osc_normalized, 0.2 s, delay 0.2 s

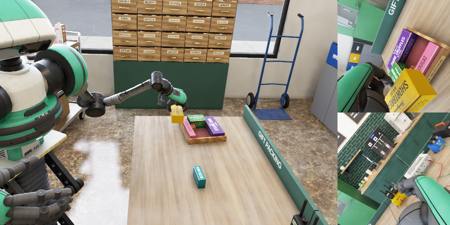R 418 -301 409, 35 93 -10, 93 -36 -10, 96, tips 15 -12 123, 21 106 124, 4 106 125, -13 107 122, -28 104 102. L 364 576 125, -19 42 -89, -91 -41 0, 33, tips 15 -14 124, 15 -78 125, 6 -44 63, -10 -41 57, -21 -41 52. Base. Camera 759 -604 769, -31 83 -47, 93 37 5

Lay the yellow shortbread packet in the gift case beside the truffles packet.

[0.000, 0.000, 0.000, 0.000, 0.000, 0.000, -1.00, 0.000, 0.000, 0.000, 0.000, 0.000, 0.000, 0.000, 0.000, 0.000, 0.000, 0.000, 0.000, 0.000, 0.000, 0.000, 0.291, 0.046, -0.012, 0.006, 0.004, 0.089, 0.62, 0.000, 0.000, 0.000, 0.000, 0.000, 0.000, 0.000, 0.000, 0.000, 0.000, -0.007, -0.007, -0.002, -0.006, -0.005, 0.000, 0.000, 0.000]
